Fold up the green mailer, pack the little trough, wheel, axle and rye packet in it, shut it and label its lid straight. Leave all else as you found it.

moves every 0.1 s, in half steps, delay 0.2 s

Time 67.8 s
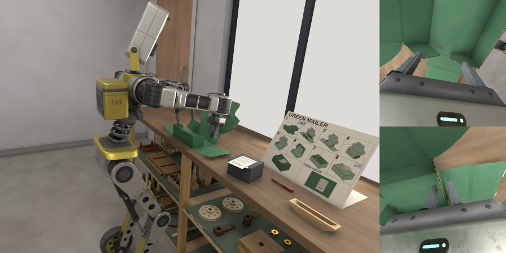C518 R545625587486599492552500414026e543562521 L505616632513599507416515448100e436559665

hold
R499502502500500500474
hold
hold
hold
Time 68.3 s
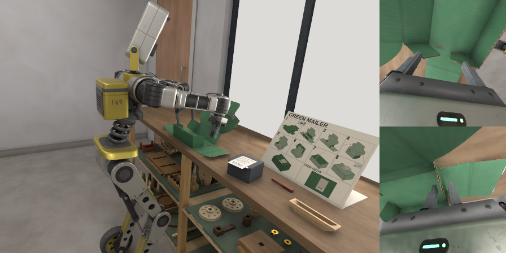C518 R544625587478597487552500414015e542563524 L505616632513599507416515448100e436559665

R500502500501500496500 L496518499499500504500
R496504499508500486500 L496514499503500497500
R493508495514500475500e514488458 L496510499506500489500
R490510492518500470500 L494510498
R490512492518500468500 L491514496500500500497
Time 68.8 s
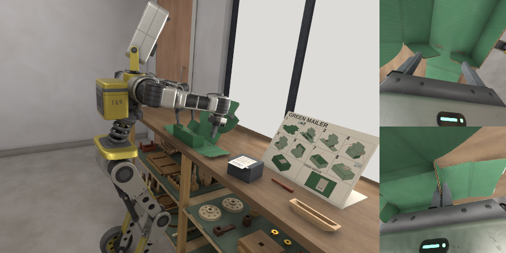C518 R544625587482598489552500414002e542562522 L505616632514599509416517449098e436559665

R492514493518500468500 L491518496498500506500
R491514495518500468500 L491520496498500506495
R491514495518500470500 L491520496498500506500
R492516493518500470500 L491520496498500506495
R494516493518500470500 L491522496494500511500
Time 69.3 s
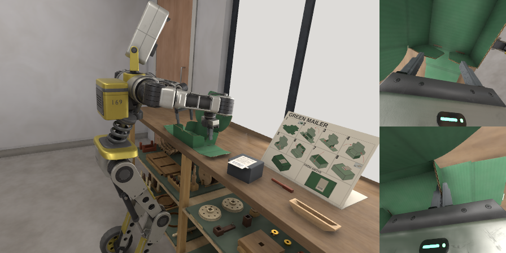C518 R541628585512599507552500415002e545561511 L503616631515598509416517449088e435559666

R495516496517500472500e500508489 L493524497492500516497
R496510499511500483500 L494526498491500518500
L496524499492500516500
hold
R502502501500500500532 L494518498
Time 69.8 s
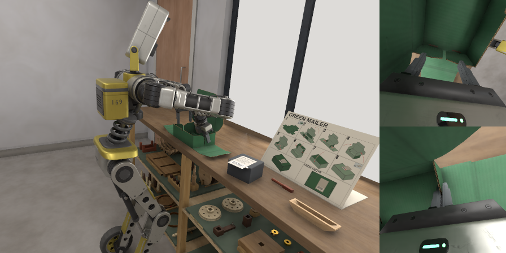C518 R539631584535591522552500415002e545562507 L503618631504600502415504448078e437559665

L494516498500500500500
hold
hold
R498494499499500502500
R493458497493500512500
